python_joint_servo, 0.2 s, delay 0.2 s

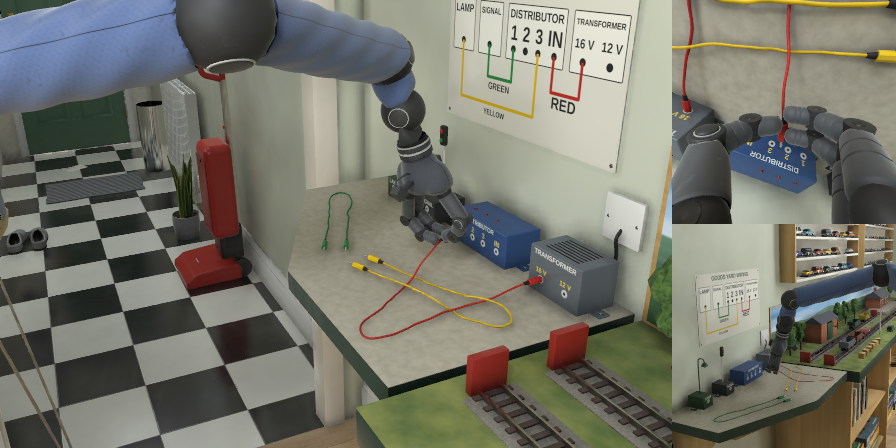R joints 104 23 -114 81 -64 0 28, 983 -116 59, 31 0 -95, -49 86 -16, 1, tips 0 -14 159, 15 8 159, -15 12 161. Torso joints 706. Base. Camera 560 -1212 577, 18 91 -38, 98 -21 -2
arm.servo_j([1.823, 0.393, -1.997, 1.408, -1.120, 0.006, 0.487])
arm.gripper.move(0.001)
arm.move_thumb(0.000, -0.014, 0.159)
arm.move_index(0.015, 0.008, 0.159)
arm.move_middle(-0.015, 0.012, 0.161)
torso.move(0.706)
base.move(0.000, 0.000, 0.000)

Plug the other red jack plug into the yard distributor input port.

arm.servo_j([1.760, 0.318, -1.976, 1.111, -1.245, 0.226, 0.539])
arm.gripper.move(0.000)
arm.move_thumb(0.000, 0.000, 0.151)
arm.move_index(0.015, 0.000, 0.155)
arm.move_middle(-0.015, -0.002, 0.154)
base.move(0.000, 0.000, -0.001)
